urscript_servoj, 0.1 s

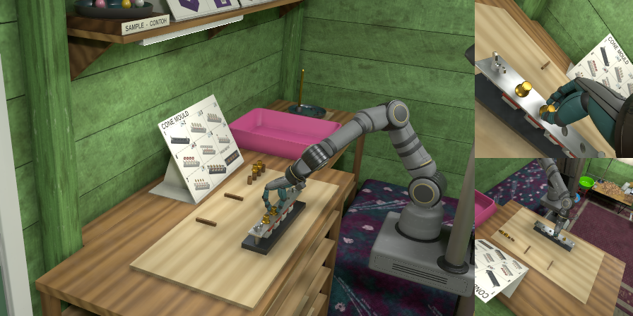R joints 7 31 62 98 -68 56 82, 469 283 92, 0 2 -100, 100 -1 0, 15, tips 13 24 105, 18 51 106, 3 52 105. Torso joints 424. Base. Camera -5 1626 854, 38 -84 -39, -90 -43 5
servoj([0.1199, 0.5331, 1.0782, 1.7145, -1.1951, 0.9814, 1.4331])
rq_move(208)
set_thumb([0.013, 0.024, 0.105])
set_index([0.018, 0.051, 0.106])
set_middle([0.003, 0.052, 0.105])
set_torso([0.424])
set_base([0.000, 0.000, 0.0000])

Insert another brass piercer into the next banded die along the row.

servoj([0.1288, 0.5218, 1.0903, 1.7038, -1.1757, 0.9915, 1.4126])
rq_move(189)
set_thumb([0.013, 0.020, 0.105])
set_index([0.018, 0.055, 0.106])
set_middle([0.003, 0.056, 0.105])
